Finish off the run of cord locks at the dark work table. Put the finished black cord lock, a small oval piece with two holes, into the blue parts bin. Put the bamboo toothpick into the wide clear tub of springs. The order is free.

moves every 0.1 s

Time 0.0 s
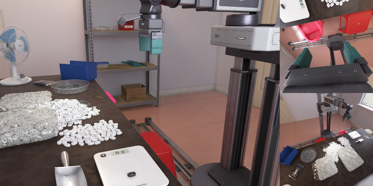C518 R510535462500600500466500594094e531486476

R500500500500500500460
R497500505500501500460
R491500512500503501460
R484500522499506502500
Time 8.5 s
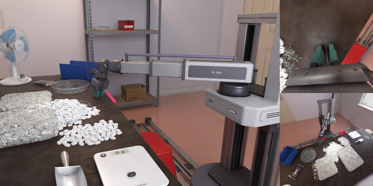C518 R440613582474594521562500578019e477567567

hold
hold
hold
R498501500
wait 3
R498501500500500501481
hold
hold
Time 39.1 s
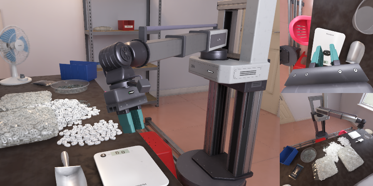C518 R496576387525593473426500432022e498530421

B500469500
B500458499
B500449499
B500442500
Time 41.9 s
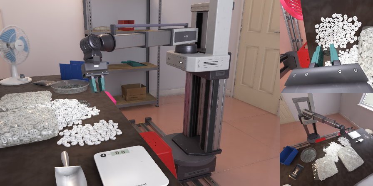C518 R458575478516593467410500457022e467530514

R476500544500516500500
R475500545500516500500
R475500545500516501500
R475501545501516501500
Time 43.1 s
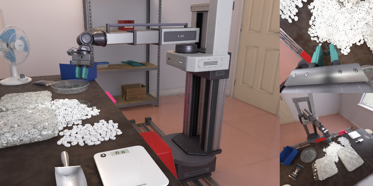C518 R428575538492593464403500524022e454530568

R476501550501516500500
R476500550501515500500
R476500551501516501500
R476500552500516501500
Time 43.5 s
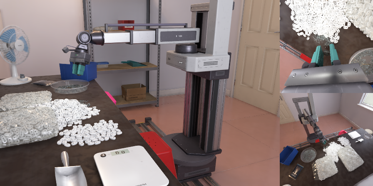C518 R419575559484593468411500545022e450530585

R476500552500516500500
R476500553501516500500
R477501553501515500500
R477500554501516500500
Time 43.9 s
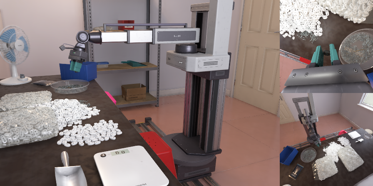C518 R411576578478593472422500562022e445530602

R477500554500516500500
R478500554500516500500
R479500555501516500500
R479500554501515500500
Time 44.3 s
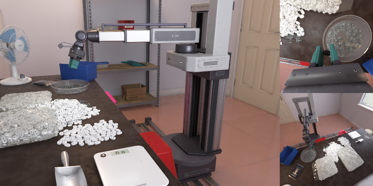C518 R401576604471593478440500580022e439530619

R479500556501516500500
R479500556500516500500
R480500556500516500500
R481500556501516500500
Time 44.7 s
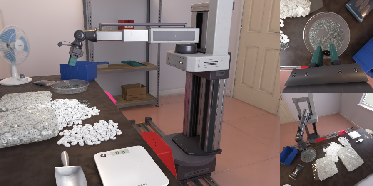C518 R393576628468593485460501592022e434530637

R482500556501516500500
R482500556500515500500
R482500556500515500500
R482500556501516500500
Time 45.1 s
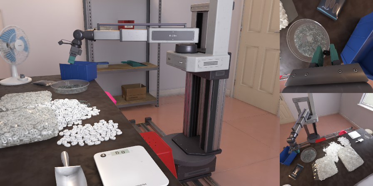C518 R386576652465593493481501598022e428530654

R483500556501516500500
R484500556500516500500
R485500556500516500500
R485500556501516500500
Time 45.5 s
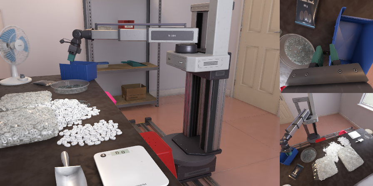C518 R380576672465594500501501600022e422530671

R486500553501514500500
R488500548500513500500
R491500538500511500500
R493500531500509500500
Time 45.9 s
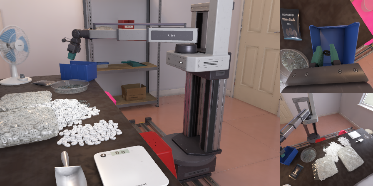C518 R375576696466594508523501597022e416530686

R495500520501506500500
R497500513501504500500
R499500506
R499500503
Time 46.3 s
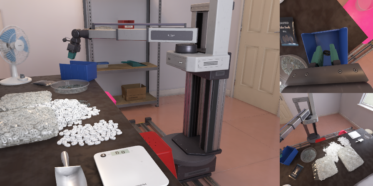C518 R374576702466594510529500596022e414530690

hold
R500500500
hold
hold
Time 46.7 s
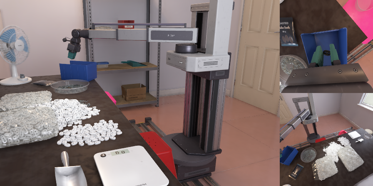C518 R374576702466594511529500596022e414530691

hold
hold
hold
hold
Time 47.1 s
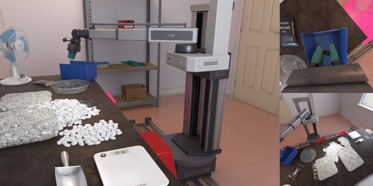C518 R374576702466594511529500596022e414530691

hold
hold
hold
hold
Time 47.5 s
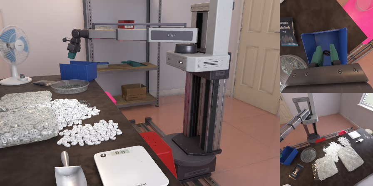C518 R374576702466594511529500596022e414530691

hold
hold
hold
hold
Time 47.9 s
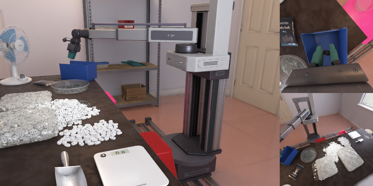C518 R374576702466594511529500596022e414530691

hold
R500504500e500503501
R500510500e500510501
R500517500e500517501
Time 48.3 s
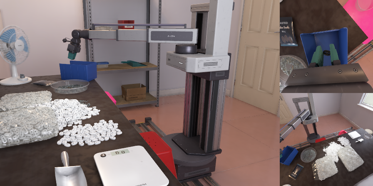C518 R374577702466594510529500596022e414532691

R500523500e499521501
R500528500e497523501
R500530500e497523501
R500530500e498523501
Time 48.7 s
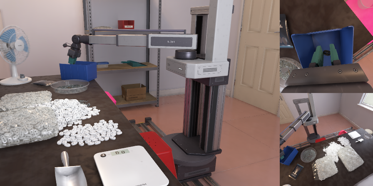C518 R374587702467594510529500596022e414541691

R500529500e498523501
R500528500e499523501
R500529500e499523501
R500528500e499523501
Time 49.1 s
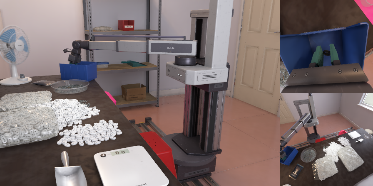C518 R374597702468594510529500596022e414551691

R500528500e499523501
R500529500e499523500
R500527500e499523500
R500523500e501523500
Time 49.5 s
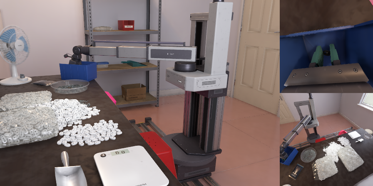C518 R374607702467594510529500596022e414561691

R500516500500500501500e501517500
R500508500e500508500
hold
hold
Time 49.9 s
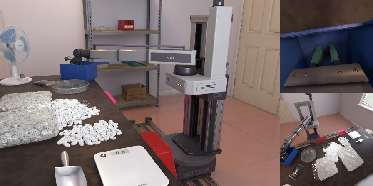C518 R374611702467594510529500596022e414566691

R500499500500500500523
hold
R500500500
hold
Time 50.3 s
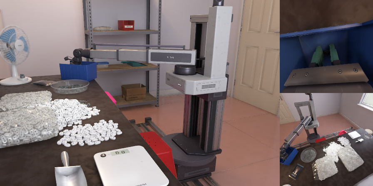C518 R374611702467594510529500596022e414566691

hold
hold
hold
hold
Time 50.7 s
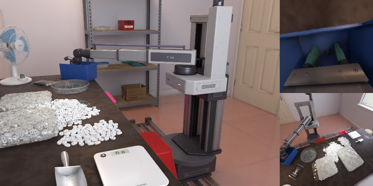C518 R374611702467594510529500596045e414566691

hold
hold
hold
hold
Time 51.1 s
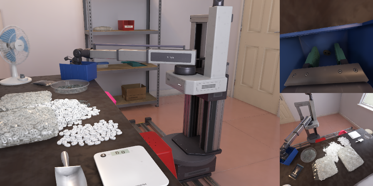C518 R374611702467594510529500596045e414566691

hold
R500497500
R500492500e500492500
R500485500e500485500
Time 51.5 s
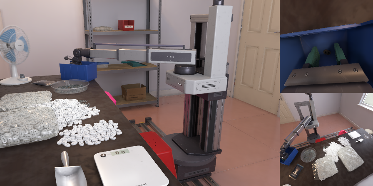C518 R374610702467594510529500596045e414564691

R500478500e501480500
R500472500e502477499
R500469500e503476499
R500471500e501477499
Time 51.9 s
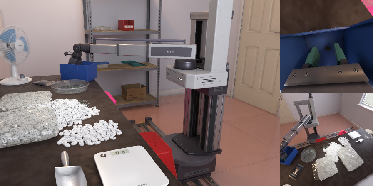C518 R374600702465593511529500596045e415555691

R500471500e500477500
R500471500e500477500
R500471500e500477500
R500471500e500477500
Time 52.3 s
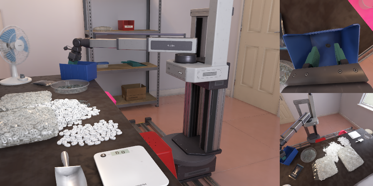C518 R374590702465593511529500596045e415545690

R500472500e500477500
R500471500e500477500
R500471500e500477500
R500472500e500477500
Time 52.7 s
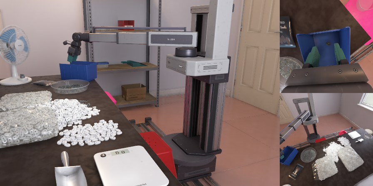C518 R374580702465593511529500596045e415535691

R500476500e498477500
R499482500e497481501
R499491500
hold
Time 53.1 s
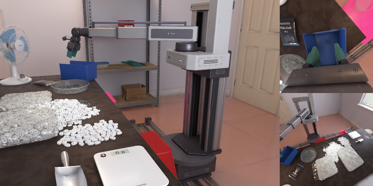C518 R374573702466594510529500596045e414527691

hold
hold
hold
R508499498500500500540
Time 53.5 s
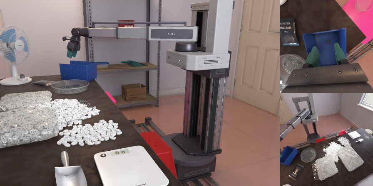C518 R374573702467594510529500596045e414528691

R516499496500500500540
R525499493500500500540
R530500491500500500540
R535501490500500500540
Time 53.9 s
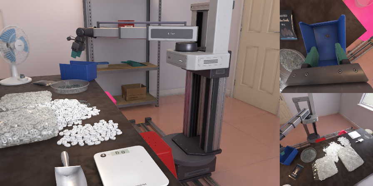C518 R383573699466594510529500596050e423527688

R538500489500500500540
R535500490500500500535
R531500491
R523501494
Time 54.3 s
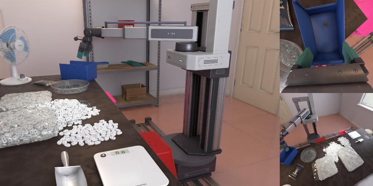C518 R398573695466594510529500596090e438527684

R516501496
R508500498
R502500499
hold
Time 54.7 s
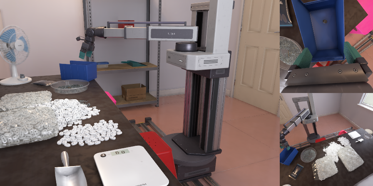C518 R401573694466594510529500596094e442527682

hold
hold
hold
hold
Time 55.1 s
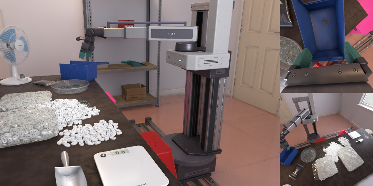C518 R401573694466594510529500596094e442527682

hold
hold
hold
hold
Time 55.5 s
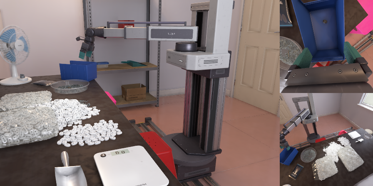C518 R401573694466594510529500596094e442527682

done
